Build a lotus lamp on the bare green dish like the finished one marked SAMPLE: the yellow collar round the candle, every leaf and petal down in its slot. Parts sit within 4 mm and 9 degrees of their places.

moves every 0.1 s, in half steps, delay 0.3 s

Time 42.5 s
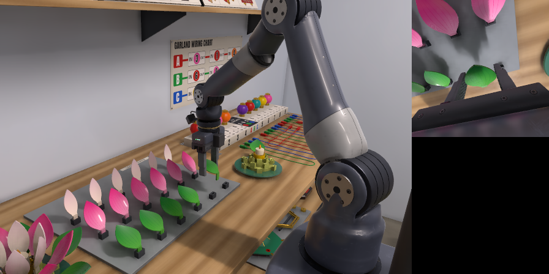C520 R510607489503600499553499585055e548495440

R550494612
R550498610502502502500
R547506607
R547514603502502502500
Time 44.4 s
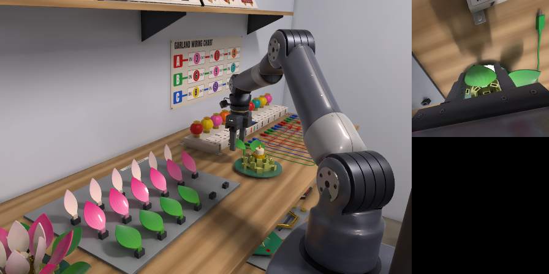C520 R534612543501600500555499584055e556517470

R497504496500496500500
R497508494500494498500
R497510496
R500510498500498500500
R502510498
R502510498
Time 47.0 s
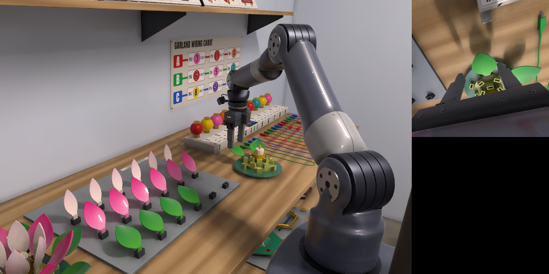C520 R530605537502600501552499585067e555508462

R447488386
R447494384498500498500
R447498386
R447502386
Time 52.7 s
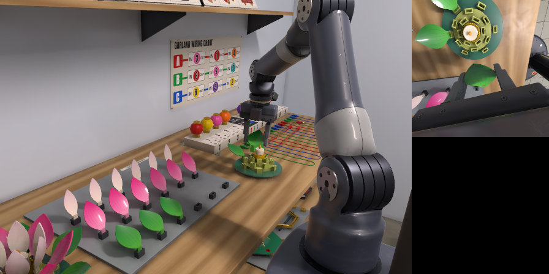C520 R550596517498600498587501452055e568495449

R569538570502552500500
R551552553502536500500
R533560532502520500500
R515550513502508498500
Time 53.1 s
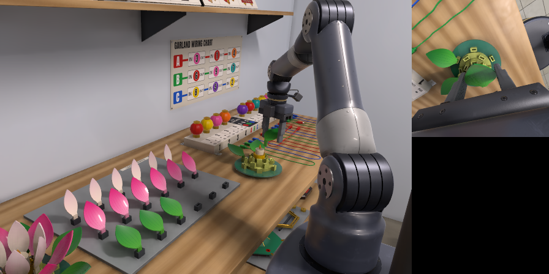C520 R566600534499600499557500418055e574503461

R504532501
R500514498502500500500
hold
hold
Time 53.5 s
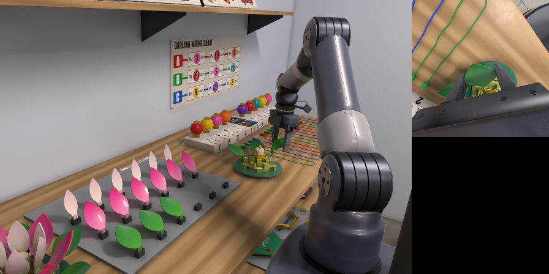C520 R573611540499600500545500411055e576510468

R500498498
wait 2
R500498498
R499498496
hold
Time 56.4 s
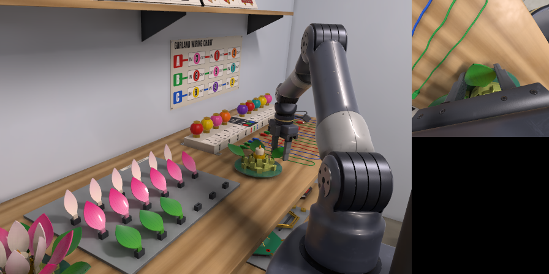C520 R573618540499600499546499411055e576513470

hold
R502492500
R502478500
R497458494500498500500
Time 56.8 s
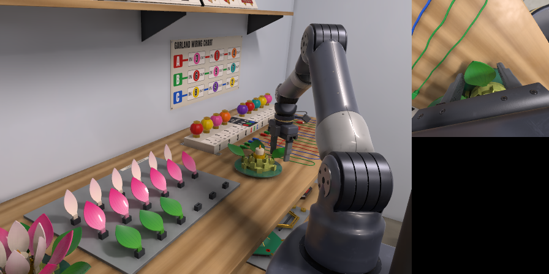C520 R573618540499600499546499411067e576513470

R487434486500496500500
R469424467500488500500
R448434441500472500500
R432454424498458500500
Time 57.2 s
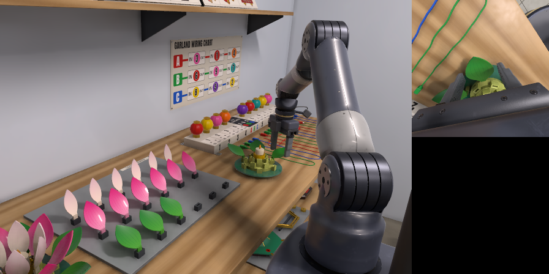C520 R572610539499600499547499412067e575508467

R425466417498450502500
R427478418498446502500
R427484418500444500500
R427488418498444500500
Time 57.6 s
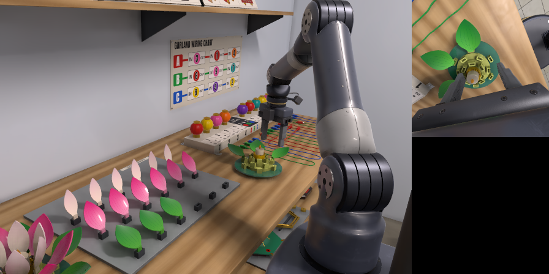C520 R558599524499600499570499429067e570497453

R427492418498444502500
R427496418498444502500
R427498418498444500500
R425498419498444500500
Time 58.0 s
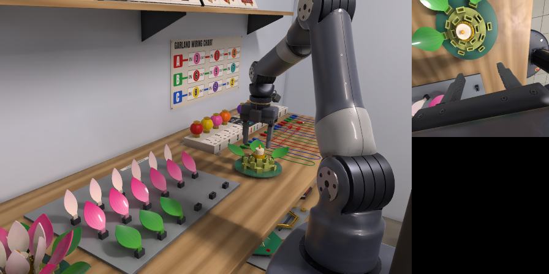C520 R542596507500600498593499464067e564491441

R425500419498444500500
R427504418498446500500
R427504420498446502500
R427506418498444502500
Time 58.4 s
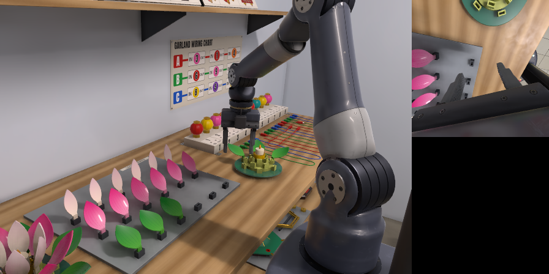C520 R526596489501600498600499506067e559487432

R429508420498444500500
R427512420498446500500
R427514420498446500500
R428516422498446500500
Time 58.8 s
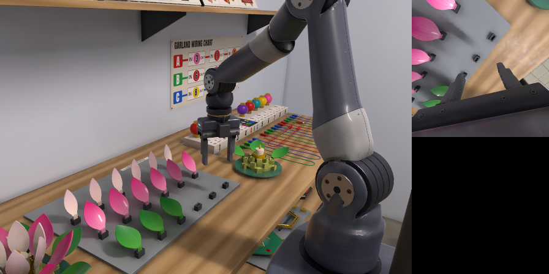C520 R510598471503600498589499546067e554487425

R428520422498450500500
R433526428498460500500
R443530438498474500500
R461530459498486502500
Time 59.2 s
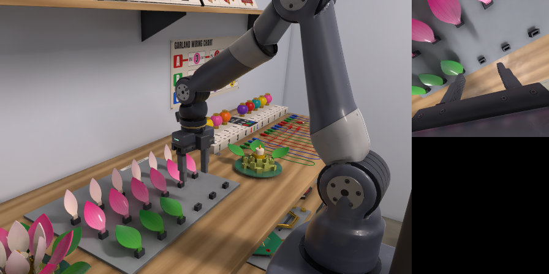C520 R494601454504600498563499577067e546488421

R479526478
R492518491
hold
hold
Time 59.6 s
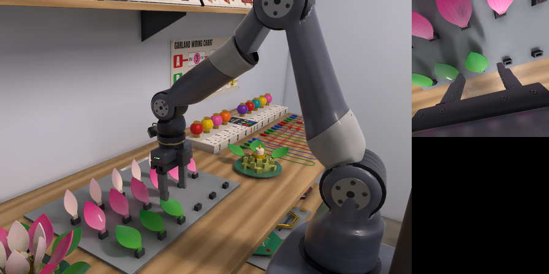C520 R485608444504600498552499585067e538491419

R502500502500500500500
hold
R500502500
R500506502
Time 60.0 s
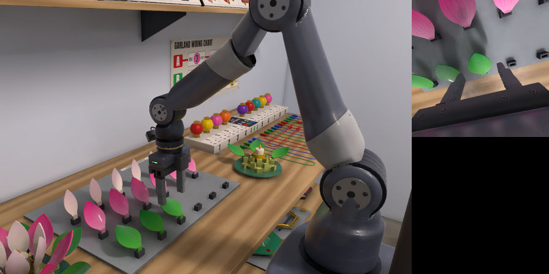C520 R484609444504600498552500585067e537492419

R500518502
R500530502
R502538500
R502536500
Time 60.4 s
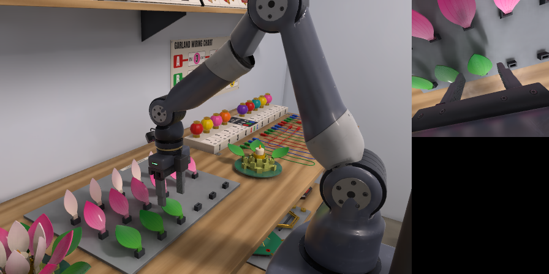C520 R484611444504600498552499585067e536493420

R502530500
R502520500
R502512500500500500483
hold
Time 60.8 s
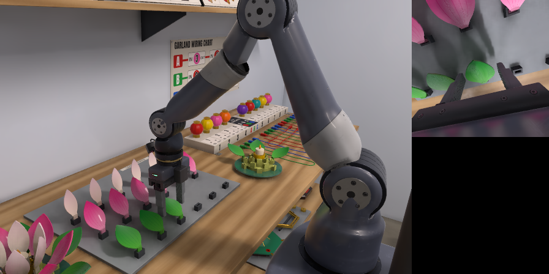C520 R484619444504600498552499585067e531496422

hold
hold
hold
hold
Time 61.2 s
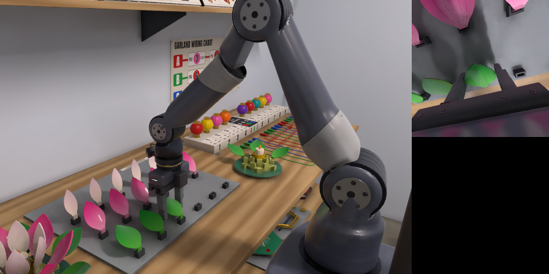C520 R484620444504600498552499585055e530497422

R502496502
R502492502
R502484500
R502474500
R505466507
R514462520500498500500
R526460538500490500500
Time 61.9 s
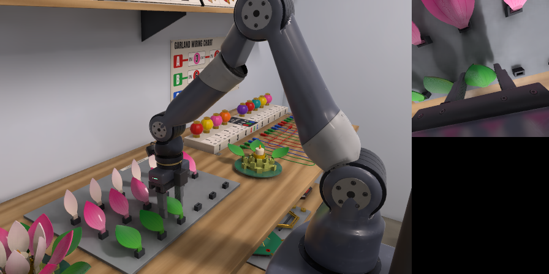C520 R484618444504600498552499585055e532495422

R541464561500480500500
R555468583500470500500
R564474598500460502500
R567480601500456502500
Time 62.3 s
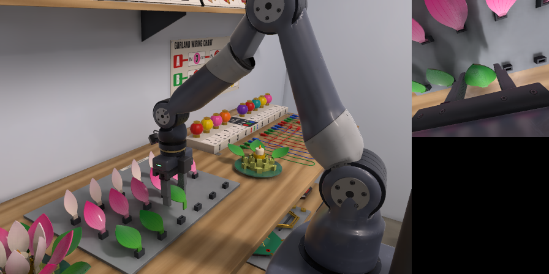C520 R488610450504600498548499588055e539492423

R567486605500456500500
R567490605502456500500
R567494605502456502500
R568496607500454502500
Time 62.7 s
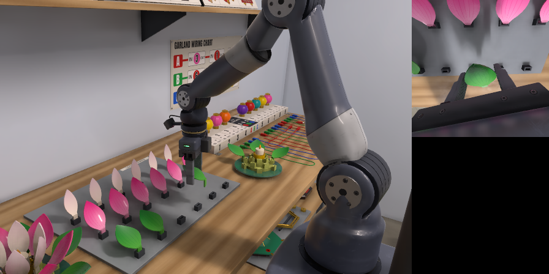C520 R501605471503600499520500598055e547491430

R570502607500454500500
R567506603502456500500
R565512601502458502500
R558520590500464502500
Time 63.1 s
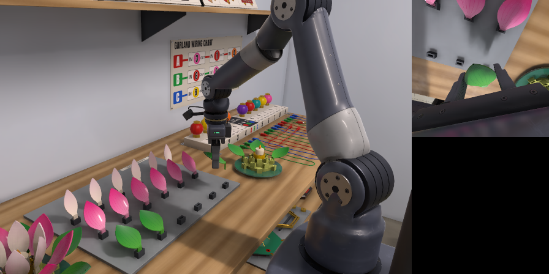C520 R516604494502600500486501599055e552493441

R549528576500474500500
R535530552502486500500
R517528525
R505520507
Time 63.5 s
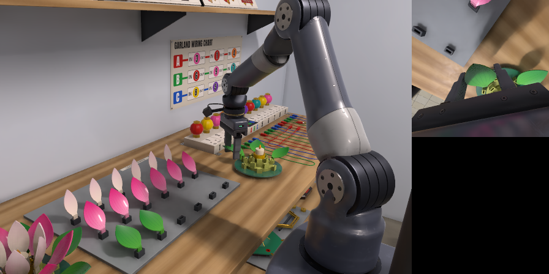C520 R530607515502600500459501591055e556500453

hold
hold
hold
R500500498500498502500
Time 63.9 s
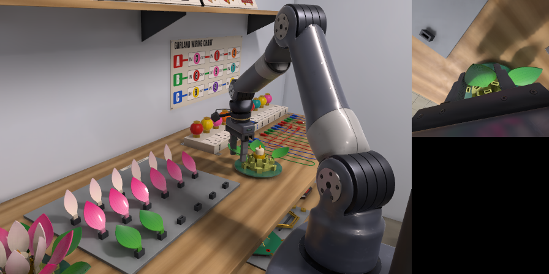C520 R533612520502600501455500590055e556503457

R495504497499498504500
R493506495499498504500
R495508497
R500510498
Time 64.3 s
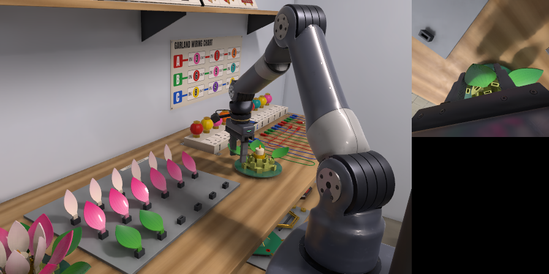C520 R532613520500600501455500589055e556503457

R502510500
R502510500
R500510498
R500510498
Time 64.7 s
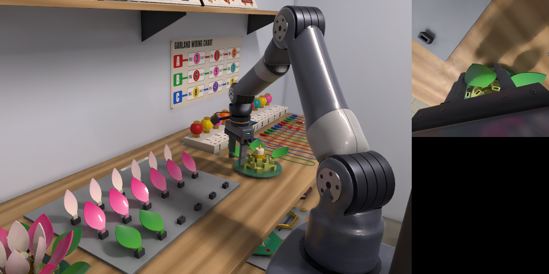C520 R532615520500600501454499589055e556504458

R500510498
R502510498
hold
hold
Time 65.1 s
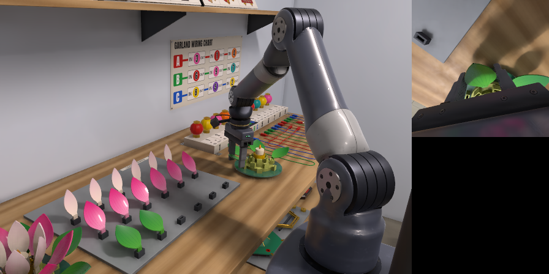C520 R532618520500600500454499589055e555505459

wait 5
R502500500500500500512
hold
hold
hold
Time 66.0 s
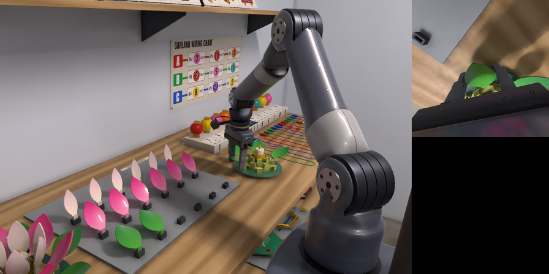C520 R532618520499600501454499589055e555505459

R502490498
R500478498
R494460491
R485442474500502500500
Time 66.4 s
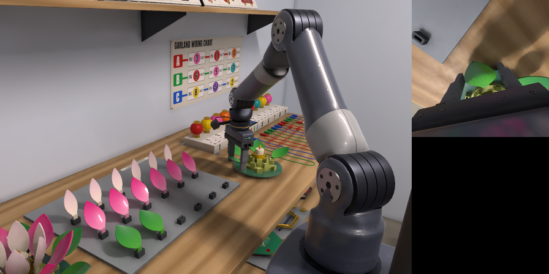C520 R532618520499600500454499589067e556505459

R469438447500510500500
R451452418500522498500
R437466398500532498500
R434478393500536498500
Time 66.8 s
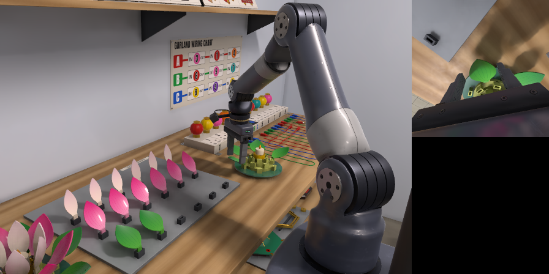C520 R530609516499600501455499589067e556498451

R435484395500538498500
R435488395500538498500
R434490391500538498500
R434494393498538498500
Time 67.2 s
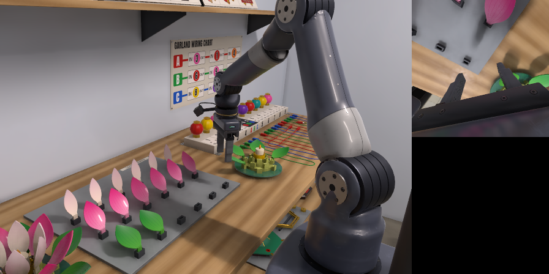C520 R516602494501600501478499597067e552491436

R435496395498538498500
R435498395498538500500
R434502393498538500500
R434506393498538498500
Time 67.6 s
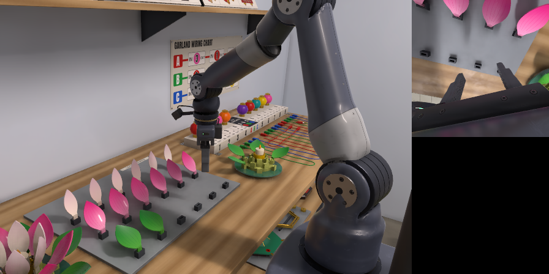C520 R501600471503600501506499600067e548489425

R435510395498538498500
R435514397498536498500
R444518409498530500500
R453526426498520500500
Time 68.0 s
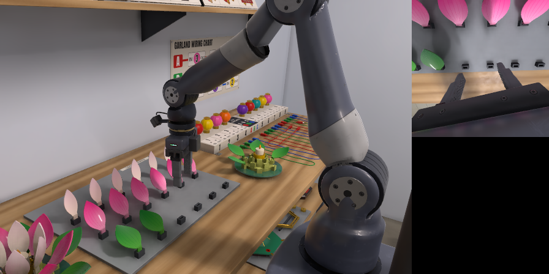C520 R487601448504600500535499594067e542489417

R467528447498510500500
R485526474
R497516493
R500508498
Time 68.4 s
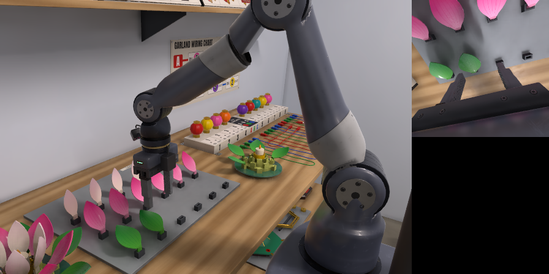C520 R475606429504600498552499586067e534492412

hold
hold
R502498502
hold
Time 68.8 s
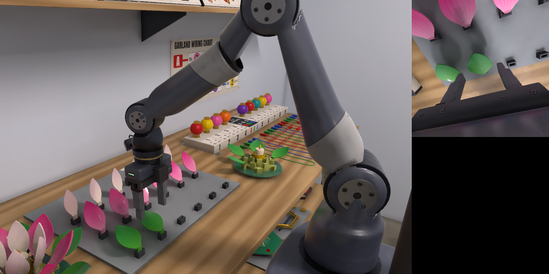C520 R474609427504600498552500585067e532493412

hold
R503498504
hold
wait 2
R500506500
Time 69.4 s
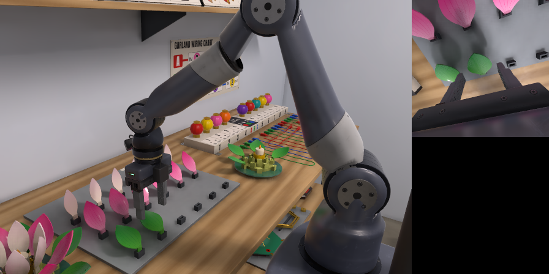C520 R474609427504600498552500585067e532493413

R500514500
R500526500
R502536500
R502538502500502500500
R502534502
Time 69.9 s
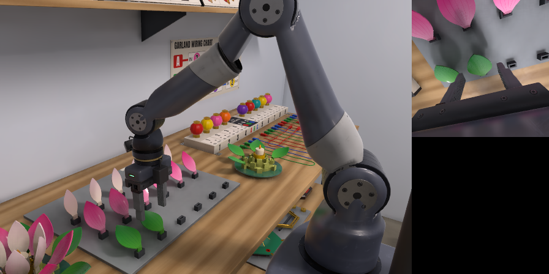C520 R474611427504600498552500585067e530494413

R502524500
R502514500500500500483
hold
hold
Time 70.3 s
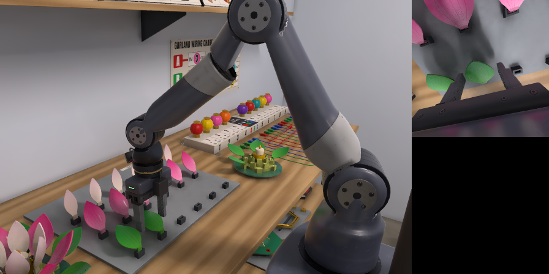C520 R474619428504600498553500585067e526498414

hold
hold
R502494500
R502490500
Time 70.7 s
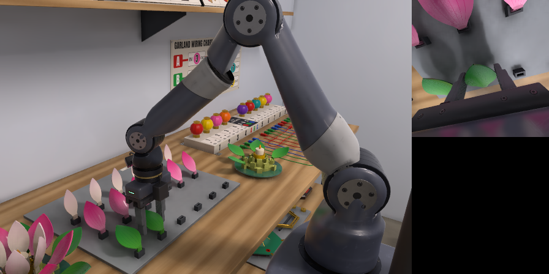C520 R474620427504600498553500585055e525498414

R502480502
R503470504
R514464511500502500500
R527464523502508500500
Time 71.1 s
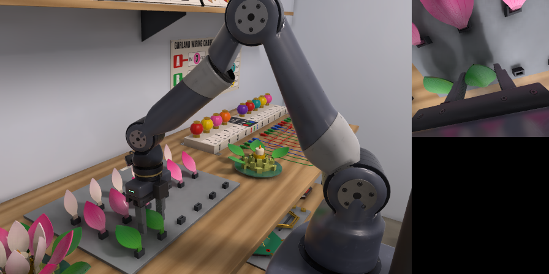C520 R474618427504600498553500585055e526497414

R545466540500522500500
R559472554500536500500
R566478558500550500500
R566482556502560500500
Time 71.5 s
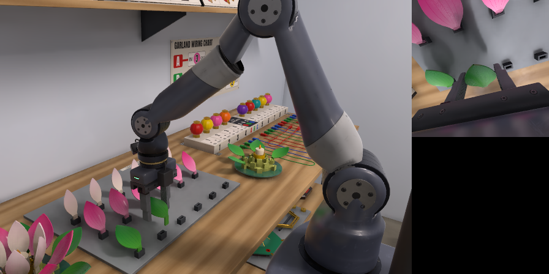C520 R479611432504600498559499581055e534493415

R562486555502564500500
R562488555502564500500
R562490555500564500500
R562492555500564500500
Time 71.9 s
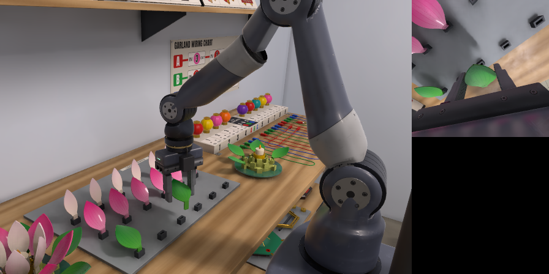C520 R493607445502600497587500549055e544488419

R562494555502564500500
R560492558502564500500
R560494558502564500500
R562496557502564498500
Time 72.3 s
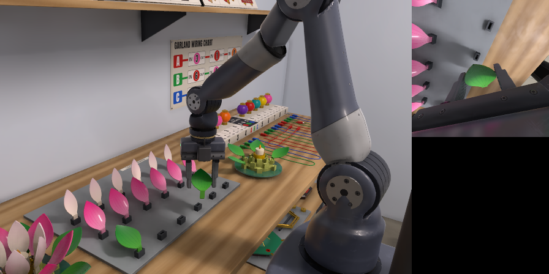C520 R506605457500600496600500502055e552486422

R562496557502564498500
R562494557502564500500
R562496557502566500500
R562498557502564498500
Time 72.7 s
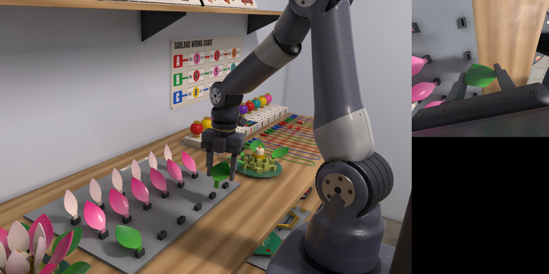C520 R519604470499600497589500455055e558486425

R562500557502564498500
R562500557502564500500
R560500556502564500500
R562502555500564498500
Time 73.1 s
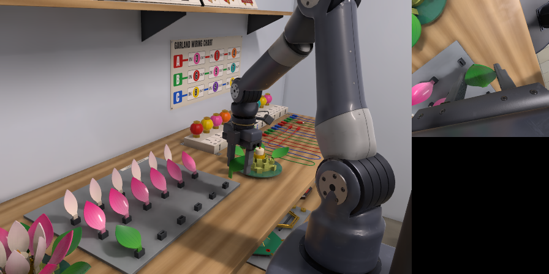C520 R533604482498600499557500418055e563486429

R562502557500564498500
R562504557502564498500
R562504557502564498500
R562506557502564498500
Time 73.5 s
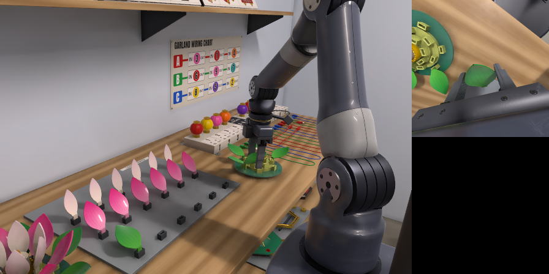C520 R547604495498600500512500401055e567488436

R562510559502560500500
R564514559500556500500
R562520555500542498500
R552524545502524498500
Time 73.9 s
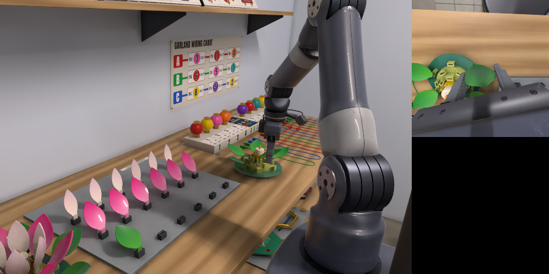C520 R560606507498600501465501406055e571491444

R532524528502510500500
R512520512500504500500
R502512502
hold
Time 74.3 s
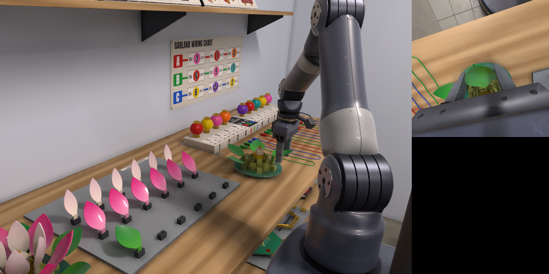C520 R571611517499600501445500416055e575496453

R500500498
hold
hold
hold
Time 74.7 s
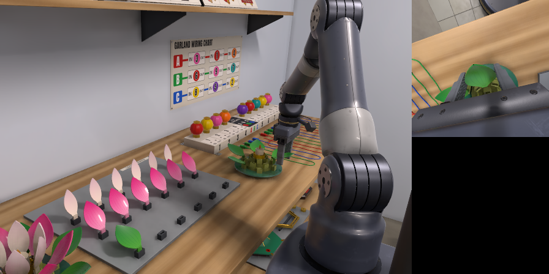C520 R571612517499600501445500417055e575497454

hold
R497498496
hold
R500500498
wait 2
R502500500500498500500
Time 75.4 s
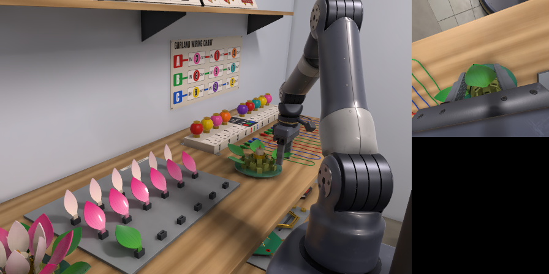C520 R571612517499600501445501417055e575497454

R504504499500496498500
R506508501498496498500
R502510500
R500510500
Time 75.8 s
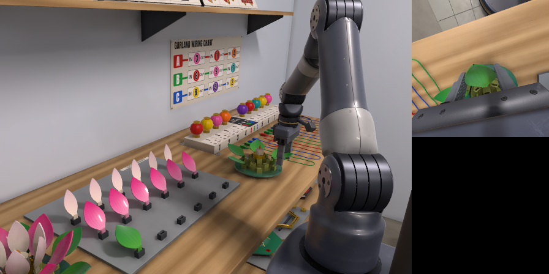C520 R572613517500600501446501416055e575498454

R500510500
R502510498
R502510500
R500510500
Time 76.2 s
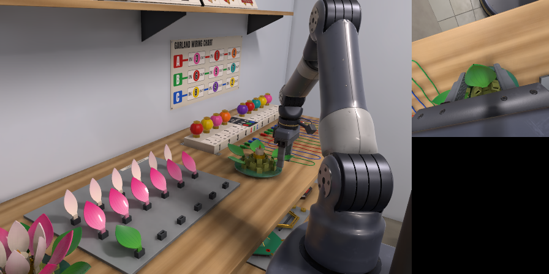C520 R572615517500600500447500415055e575499456

R500510500
R500510500
hold
hold
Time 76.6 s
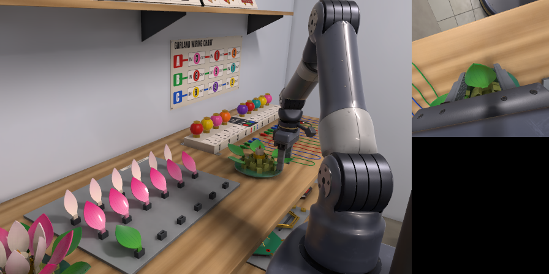C520 R572618517500600500447500415055e575500457

R500500500500500500512
hold
hold
R500498498
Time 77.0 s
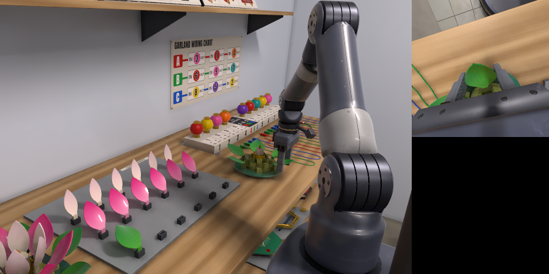C520 R572618517500600500447500415060e575500458

hold
R500490498
R500478498
R495454493
R485430485500498500500
